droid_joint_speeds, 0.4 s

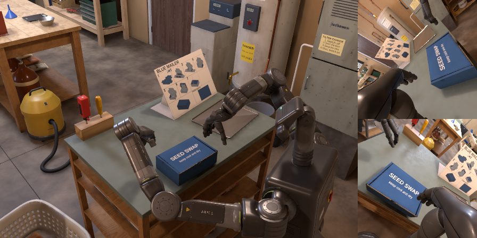R joints 132 25 -87 111 97 -99 98, 409 -45 1057, -17 4 -98, 96 -24 -18, 90, tips 15 -6 124, 21 100 125, 4 99 125, -12 99 122, -28 100 105. L joints 94 28 -46 61 96 -91 -54, 625 157 1027, 17 -10 -98, -9 99 -11, 96, tips 15 12 123, 21 -105 124, 4 -106 125, -13 -107 122, -28 -105 102. Torso joints 192. Base. Camera -87 936 1874, 48 -68 -55, -81 -58 2

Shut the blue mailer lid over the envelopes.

done
